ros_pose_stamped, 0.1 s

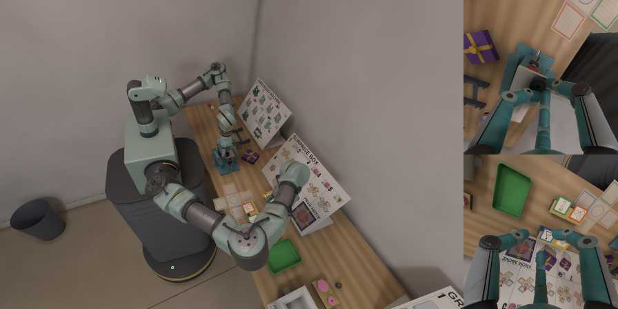R 461 -339 221, 0 0 -100, 0 100 0, 44, tips 0 -30 146, 26 15 147, -26 15 147. L 349 65 151, 0 1 -100, -50 -87 -1, 12, tips 0 17 146, -8 -10 137, -12 3 142. Base. Camera 122 -668 1008, 22 63 -75, 96 -29 4
right_pose: {position: {x: 0.4611, y: -0.3388, z: 0.2215}, orientation: {x: 0.000, y: 1.000, z: -0.001, w: 0.001}}
right_gripper: {position: 0.0439}
right_thumb: {thumb_x: 0.0000, thumb_y: -0.0300, thumb_z: 0.1464}
right_index: {index_x: 0.0257, index_y: 0.0151, index_z: 0.1466}
right_middle: {middle_x: -0.0258, middle_y: 0.0151, middle_z: 0.1467}
left_pose: {position: {x: 0.3489, y: 0.0645, z: 0.1510}, orientation: {x: -0.967, y: 0.256, z: 0.001, w: 0.004}}
left_gripper: {position: 0.0118}
left_thumb: {thumb_x: 0.0000, thumb_y: 0.0173, thumb_z: 0.1463}
left_index: {index_x: -0.0078, index_y: -0.0100, index_z: 0.1368}
left_middle: {middle_x: -0.0115, middle_y: 0.0026, middle_z: 0.1423}
base: {forward: 0.0000, left: 0.0000, turn_left: 0.000}

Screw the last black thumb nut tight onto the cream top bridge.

right_pose: {position: {x: 0.4623, y: -0.3385, z: 0.2210}, orientation: {x: 0.000, y: 1.000, z: -0.001, w: 0.000}}
right_gripper: {position: 0.0440}
right_thumb: {thumb_x: 0.0000, thumb_y: -0.0295, thumb_z: 0.1465}
right_index: {index_x: 0.0261, index_y: 0.0153, index_z: 0.1467}
right_middle: {middle_x: -0.0261, middle_y: 0.0153, middle_z: 0.1468}
left_pose: {position: {x: 0.3548, y: 0.0647, z: 0.1509}, orientation: {x: -0.863, y: 0.505, z: 0.000, w: 0.003}}
left_gripper: {position: 0.0127}
left_thumb: {thumb_x: 0.0000, thumb_y: 0.0148, thumb_z: 0.1451}
left_index: {index_x: 0.0122, index_y: -0.0070, index_z: 0.1448}
left_middle: {middle_x: -0.0126, middle_y: -0.0074, middle_z: 0.1453}
base: {forward: 0.0000, left: 0.0001, turn_left: 0.000}
